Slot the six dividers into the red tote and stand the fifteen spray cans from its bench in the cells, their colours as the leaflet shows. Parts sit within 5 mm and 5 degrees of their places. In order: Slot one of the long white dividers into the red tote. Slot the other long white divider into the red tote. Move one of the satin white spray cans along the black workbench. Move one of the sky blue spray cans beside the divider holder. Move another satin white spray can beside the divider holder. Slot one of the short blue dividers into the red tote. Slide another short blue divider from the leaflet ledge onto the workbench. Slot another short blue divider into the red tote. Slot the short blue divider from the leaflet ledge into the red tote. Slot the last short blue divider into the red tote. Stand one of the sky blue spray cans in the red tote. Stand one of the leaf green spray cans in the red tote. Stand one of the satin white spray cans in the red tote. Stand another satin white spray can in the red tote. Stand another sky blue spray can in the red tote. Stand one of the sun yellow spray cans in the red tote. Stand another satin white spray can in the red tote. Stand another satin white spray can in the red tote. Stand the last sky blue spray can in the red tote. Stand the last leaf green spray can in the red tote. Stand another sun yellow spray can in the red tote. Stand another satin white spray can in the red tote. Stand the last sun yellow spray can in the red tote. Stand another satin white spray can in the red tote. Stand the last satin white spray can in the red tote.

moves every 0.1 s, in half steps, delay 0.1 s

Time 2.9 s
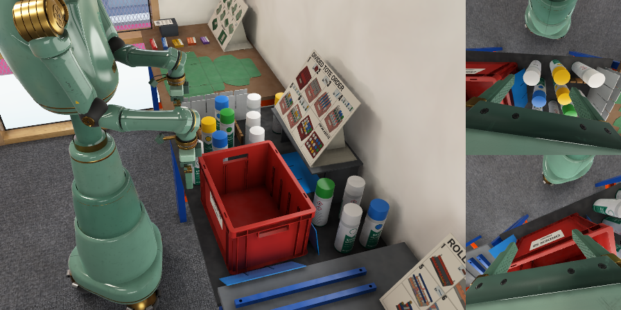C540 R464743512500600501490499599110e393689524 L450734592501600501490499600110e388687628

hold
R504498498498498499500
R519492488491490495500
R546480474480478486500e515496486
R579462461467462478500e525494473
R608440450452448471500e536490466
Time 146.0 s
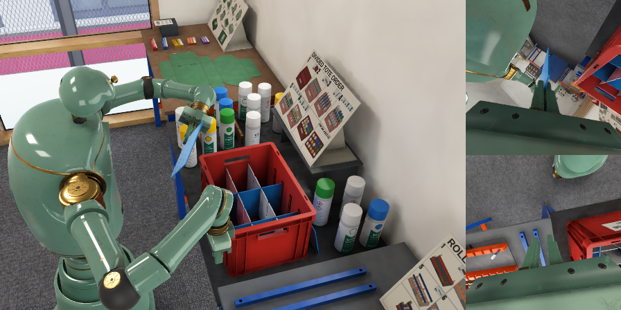C540 R489747430500600500470500595016e438708381 L461734541472535411590541488002e416729627

L523478485514526476500
L524476484516526477500
L526474483516526477500
L531472483514526476500
L536470482514526476500
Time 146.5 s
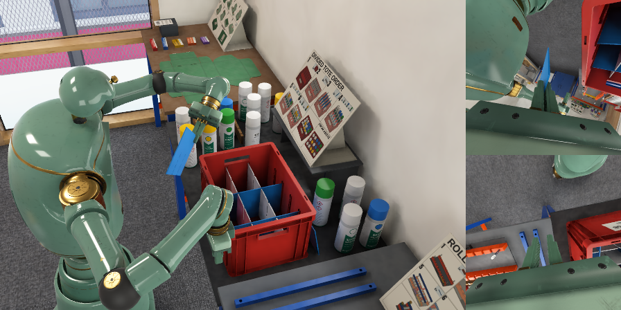C540 R489747430499600500470500595016e438708381 L468727537460556428592522467002e433712613

L538468479514526476500
L538466479516526477500
L537468480516526477500
L532474484515526474500
L525482489515526474500
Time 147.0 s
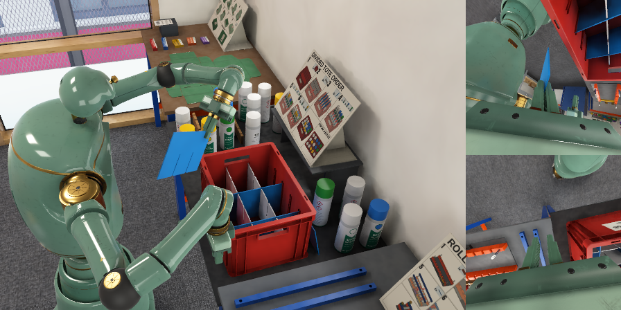C540 R489747430499600500470500595016e438708381 L478719532458573446585510448002e441697598

L517488494514526476500
L512492495514526476500
L506494497514526476500
L504496500515526479500
L502498501515528479500
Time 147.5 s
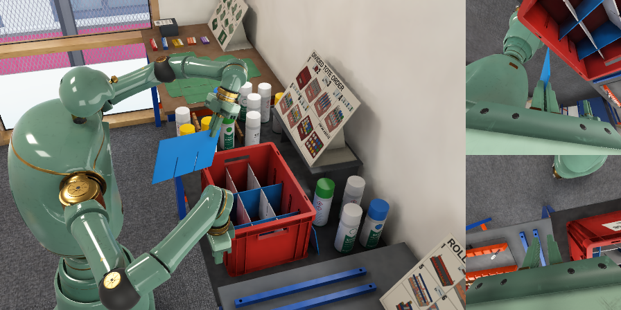C540 R489747430499600500470500595016e438708381 L483716530465588466570501429002e442685586

L502500501514528476500
L499500502514526476500
L498500503512526479500
L498500503510522483500
L497502501507514488500
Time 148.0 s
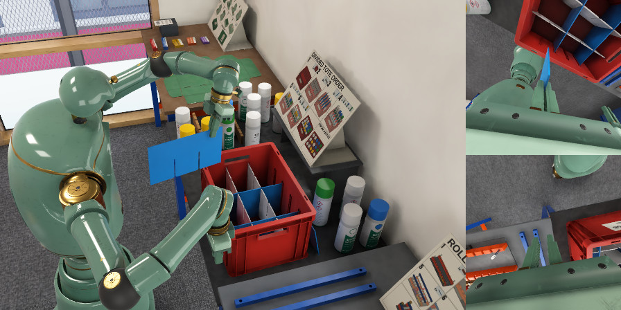C540 R489747430499600500470500595016e438708381 L483716531480597488548499412002e440678583

L497500501504508493500
hold
hold
hold
hold
B502500500
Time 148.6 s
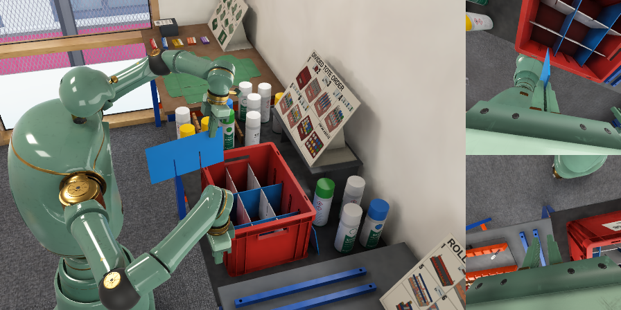C540 R489747430499600500470500595016e438708381 L483717531484598491543499410002e439677583

B505500501
R500500500 B508500502
B510501502
B512501502
B515500503
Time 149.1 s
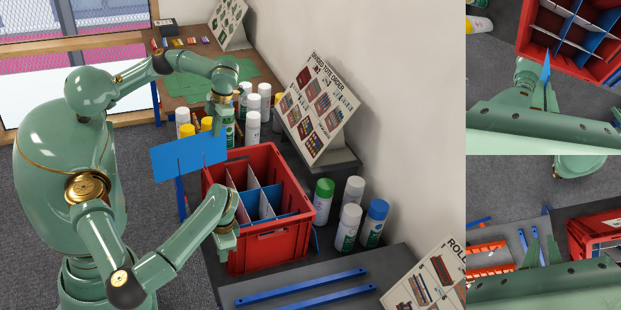C540 R494747432500600500469500595016e443708382 L487717533484598491544499410002e443677585

B517500504
B519501504
L499500502 B520501504
B522501504
B523501505
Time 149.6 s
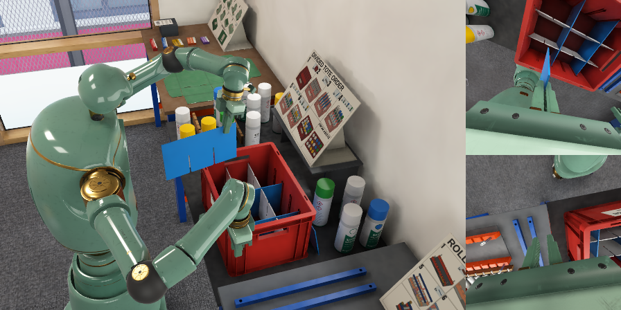C540 R505747436500600500468500595016e455708386 L496717538484598491545499411002e452677589

B524501505
B525501505
B526501505
B526501505
B525501505
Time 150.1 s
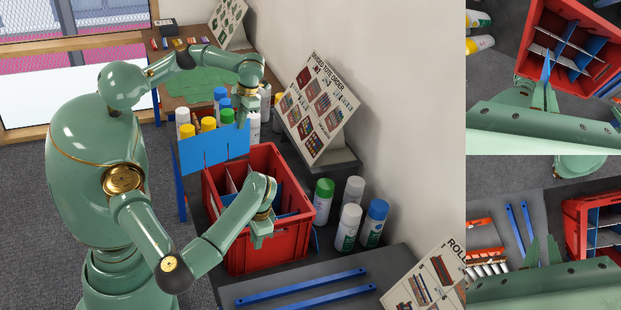C540 R519747443499600500466500594016e470708392 L509717544484598491547499412002e463677594

B525501506
B525501505
B524501505
B523501505
B522501504
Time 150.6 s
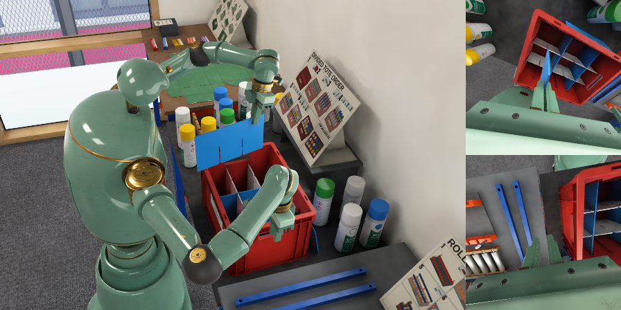C540 R533747450499600500464500593016e485708398 L521717551485598490549499413002e474677600

B520501504
B518501504
B516500503
B514500503
B512501503
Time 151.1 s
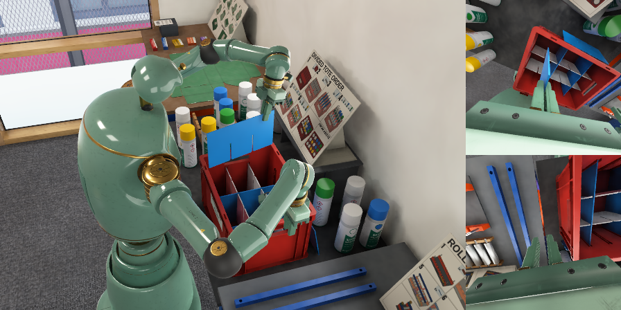C540 R543747455499600500463500593016e496708402 L529717555485598490550499413002e482677604

B509501502
B507500501
B505500501
hold
hold
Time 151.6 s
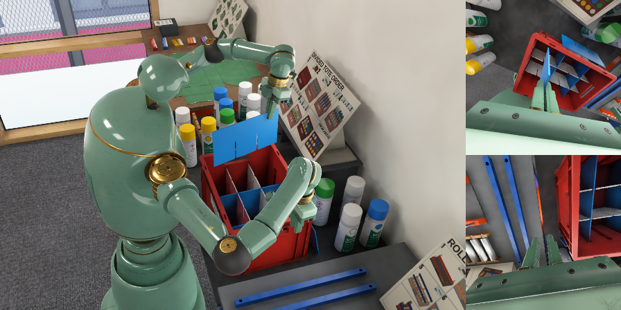C540 R547747457499600500462500593016e499708404 L532717557485598490550499413002e485677606

hold
hold
hold
hold
hold
L497508501
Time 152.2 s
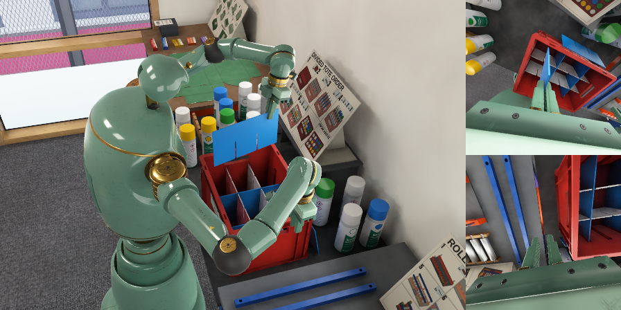C540 R546747457499600500462500593016e499708404 L532717557485598490550499413002e485677606

L496518500499502502500
L495522501
L495522501
L496522500501500503500
L496520500501502503500
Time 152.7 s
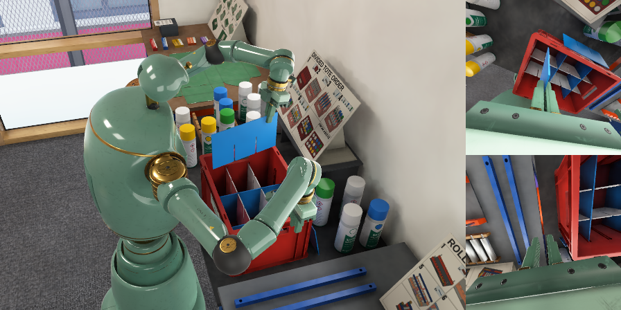C540 R546747457499600500462500593016e499708404 L531721557484598490549499413002e485680608

L496524500
L497528501
L499526497500504500500
L501522494500508500500
L503520490500512500500
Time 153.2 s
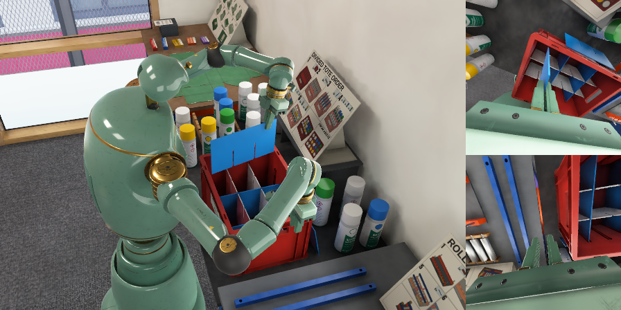C540 R546747457499600500462500593016e499708404 L531728557483598490548500412002e486684609

L504516489500514500500
L504516489498516499500
L504514489498516499500
L503514490500514500500
L502512492500510500500
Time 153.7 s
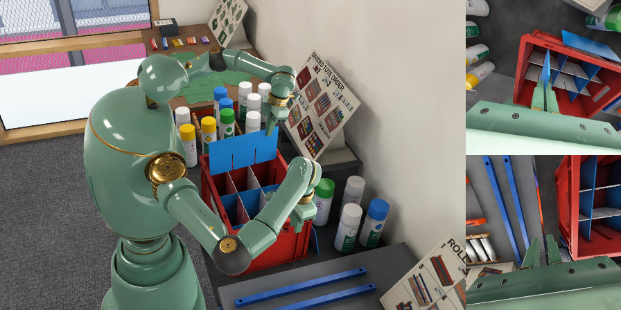C540 R546747457499600500462500593016e499708404 L532733554482598492535499406002e488686606

L501514494500508500500
L499514497
L498516499
L497518501
L497522501
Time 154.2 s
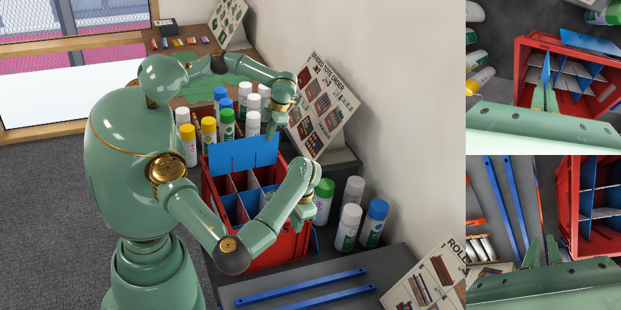C540 R546747457499600500462500593016e499708404 L533738553481598494530500404002e490689604

L500522500
L500522500
L498524499
L497526501
L497526501
